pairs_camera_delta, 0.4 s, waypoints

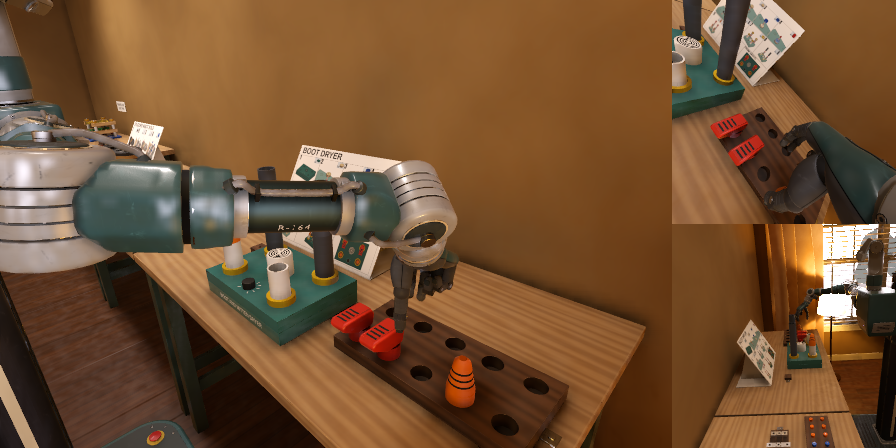R 106 119 577, -2 91 41, 42 -36 83, 68, tips 15 5 125, 24 88 126, 6 89 126, -10 40 66, -21 39 59. Base. Camera 498, -5 -93 -37

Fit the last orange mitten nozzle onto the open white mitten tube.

position x=+73 y=+41 z=-23 rotation rx=+0.2 ry=+7.6 rz=+2.6 grip=+1 thumb thumb_x=+0 thumb_y=+0 thumb_z=+0 index index_x=+0 index_y=+0 index_z=+0 middle middle_x=+0 middle_y=+0 middle_z=+0 ring ring_x=+0 ring_y=+0 ring_z=+0 little little_x=+0 little_y=+0 little_z=-1 | base forward=+0 left=+0 turn_left=+0.0
